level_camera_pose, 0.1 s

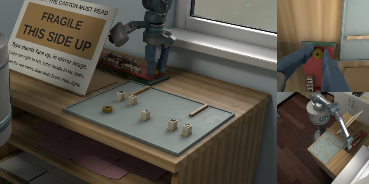R 77 536 1526, 0 100 0, -82 0 -57, 29. Base. Camera 576, 2 37 93, 100 -6 0
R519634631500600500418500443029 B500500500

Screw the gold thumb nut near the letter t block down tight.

R519634632500600500411500455018
